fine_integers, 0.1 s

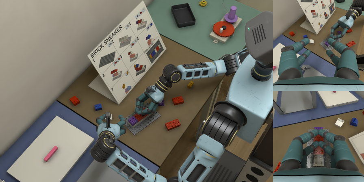R 437 172 73, 22 79 -57, 96 -26 0, 0, tips 19 -6 130, 19 6 131, -19 7 130, -19 -6 130. L 456 337 209, 41 -71 -57, -86 -50 0, 44, tips 19 30 131, 19 -30 131, -19 -31 131, -19 30 131. Base. Camera -39 832 1446, 34 -45 -83, -82 -58 -2
43726,17206,7301,-18858,-14436,-9889,0,1859,-633,13033,1857,650,13068,-1857,650,13006,-1857,-588,13013,45560,33729,20919,21150,-12097,10997,4438,1858,3012,13123,1857,-3046,13128,-1857,-3055,13126,-1857,3040,13129,0,0,0

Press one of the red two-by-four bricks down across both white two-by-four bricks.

43765,17167,7238,-18912,-14447,-9764,0,1859,-833,13033,1857,650,12968,-1857,750,13006,-1857,-688,13013,45673,33772,20886,21156,-12092,10979,4453,1858,2994,13120,1857,-3126,13087,-1857,-3023,13123,-1857,3041,13123,-4,-2,0
